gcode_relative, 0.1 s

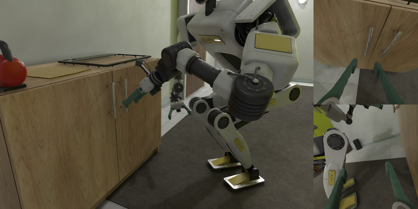R 275 -277 332, 25 96 -15, 93 -28 -22, 124. L 665 114 585, 51 -56 -66, -74 -67 0, 55. Camera 823 1046 882, -27 -91 -32, -96 28 0

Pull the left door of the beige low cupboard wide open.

T1 G91 G1 X-0.1 Y-0.2 Z-3.3
